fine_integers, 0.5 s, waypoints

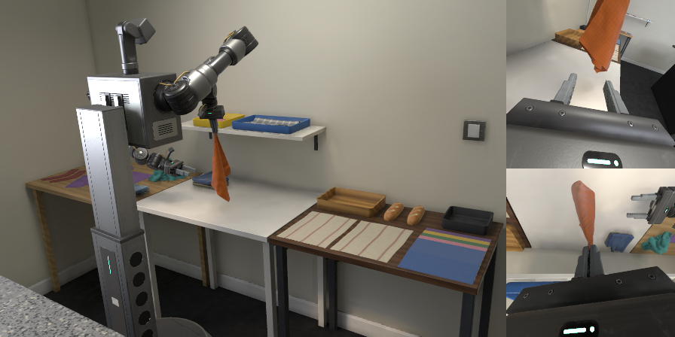R 440 -53 1212, 30 16 -94, -45 89 1, 2. L 418 124 982, 30 -93 -21, -95 -31 0, 50. Base. Camera -1066 -1552 1645, 73 62 -29, 63 -77 -6
43973,-5308,121160,-6495,27301,1256,189,41765,12373,98211,16144,-11767,13000,5037,0,0,0

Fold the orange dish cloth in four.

43908,-5255,121116,-11200,25368,2449,0,41780,12371,98211,16146,-11768,13000,5037,0,0,-1
